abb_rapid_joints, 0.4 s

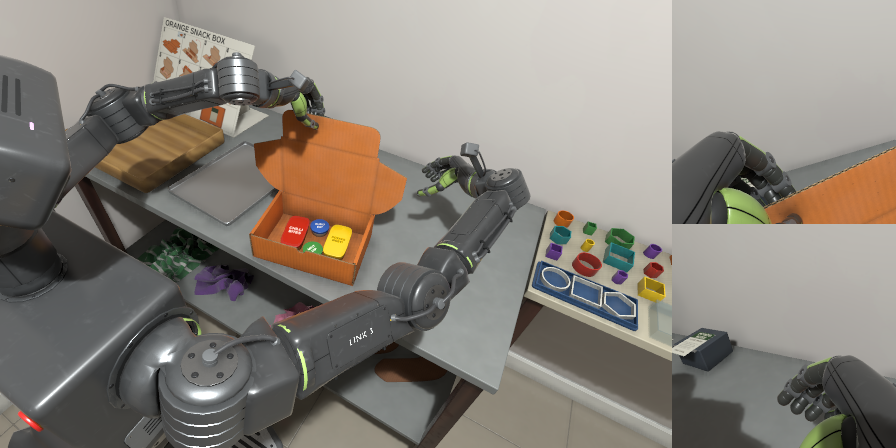R joints 75 28 -27 31 88 -74 -10, 693 -263 1017, -6 72 -69, 98 17 10, 60, tips 15 10 124, 21 84 125, 4 85 125, -13 85 122, -28 87 109. L joints 94 17 -68 94 42 -86 83, 590 -19 1143, 35 -28 -89, -93 -17 -32, 9, tips 16 -37 122, 21 -60 124, 4 -63 124, -13 -63 122, -28 -65 109. Torso joints 380. Base. Camera -41 -400 1564, 64 32 -70, 49 -87 6
T_ROB_R: MoveAbsJ [75.4,28.1,-27.2,30.7,88.2,-73.8,-9.6], vmax, fine, tool0;
T_ROB_R: g_MoveTo 59.7;
T_ROB_R: Set_thumb [14.5,9.8,124.2];
T_ROB_R: Set_index [21.0,84.4,125.5];
T_ROB_R: Set_middle [3.8,84.6,125.1];
T_ROB_R: Set_ring [-12.6,85.1,121.6];
T_ROB_R: Set_little [-27.5,86.9,108.9];
T_ROB_L: MoveAbsJ [93.7,17.1,-68.0,94.2,41.7,-86.5,83.3], vmax, fine, tool0;
T_ROB_L: g_MoveTo 8.9;
T_ROB_L: Set_thumb [15.8,-37.4,122.2];
T_ROB_L: Set_index [20.8,-59.7,124.0];
T_ROB_L: Set_middle [4.1,-62.9,124.3];
T_ROB_L: Set_ring [-12.6,-62.6,121.8];
T_ROB_L: Set_little [-27.6,-64.6,108.7];
Set_torso [380.4];
Set_base [0.0,0.0,0.0];

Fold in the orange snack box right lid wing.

T_ROB_R: MoveAbsJ [75.4,28.1,-27.2,30.8,88.2,-73.8,-9.6], vmax, fine, tool0;
T_ROB_R: g_MoveTo 59.6;
T_ROB_R: Set_thumb [14.6,9.6,124.2];
T_ROB_R: Set_index [21.0,84.6,125.5];
T_ROB_R: Set_middle [3.8,84.8,125.1];
T_ROB_R: Set_ring [-12.6,85.3,121.6];
T_ROB_R: Set_little [-27.6,86.2,109.0];
T_ROB_L: MoveAbsJ [93.7,17.1,-68.0,94.2,41.8,-86.4,83.2], vmax, fine, tool0;
T_ROB_L: g_MoveTo 0.0;
T_ROB_L: Set_thumb [19.2,-63.6,109.4];
T_ROB_L: Set_index [19.9,-42.8,117.5];
T_ROB_L: Set_middle [4.2,-54.5,121.3];
T_ROB_L: Set_ring [-12.6,-57.9,121.8];
T_ROB_L: Set_little [-27.6,-60.7,108.8];
Set_base [-0.1,-0.1,0.0];
